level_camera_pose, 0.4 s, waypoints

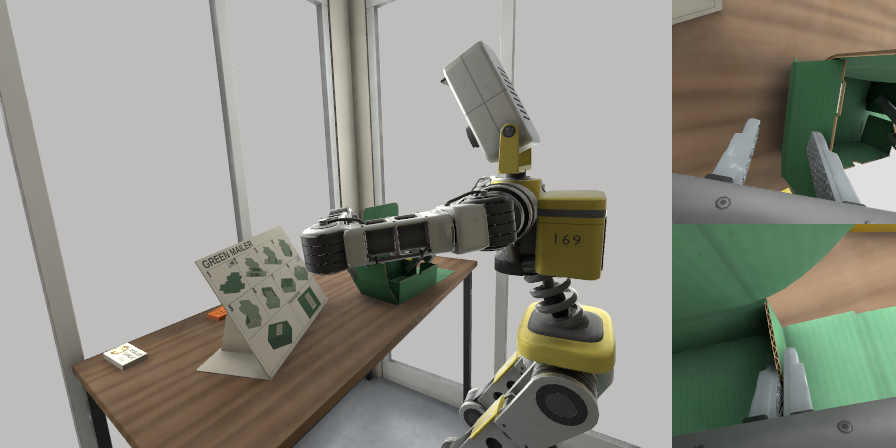R 263 396 1191, -41 80 43, 73 1 69, 2. L 53 308 949, 23 84 49, 71 -49 51, 45. Base. Camera 438, -1 17 99, 100 7 0
R566599548459580543573501569002 L513577487523584549571451551045 B500500500

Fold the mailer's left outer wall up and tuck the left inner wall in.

R566601548460581543573500569003 L524578500520581554573451547063
